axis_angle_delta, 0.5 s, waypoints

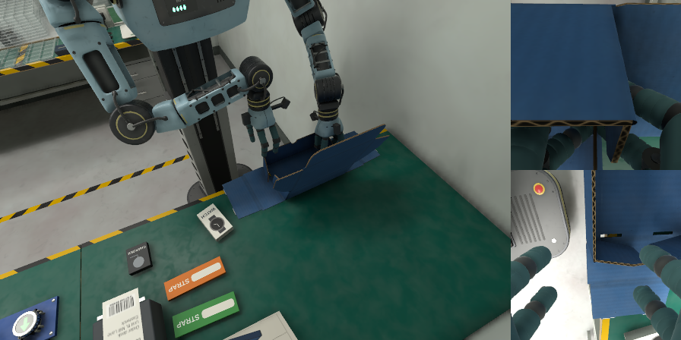R 292 50 113, 13 -1 -99, 98 -14 13, 66, tips 19 -41 131, 19 41 131, -19 39 131, -19 -41 131. L 392 252 23, 33 -3 -94, 14 99 2, 0, tips 18 14 130, 19 1 128, -19 -7 130, -19 7 130. Base. Camera 724 -239 659, -53 31 -79, 56 83 -5

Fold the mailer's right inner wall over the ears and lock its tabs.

right position: -3.6 -12.3 -1.5; rotation: -0.16 -0.99 -0.03 32.7; gripper: 6.1; thumb: 0.0 0.3 0.0; index: 0.0 -0.2 0.0; middle: 0.0 0.0 0.0; ring: 0.0 0.2 0.0
left position: 0.0 -0.4 -1.0; rotation: -0.98 -0.19 0.10 1.0; thumb: 0.0 -1.2 -0.4; index: 0.0 1.0 -0.5; middle: 0.0 1.6 -0.8; ring: 0.0 -1.7 -0.9
base: 0.0 0.0 0.0
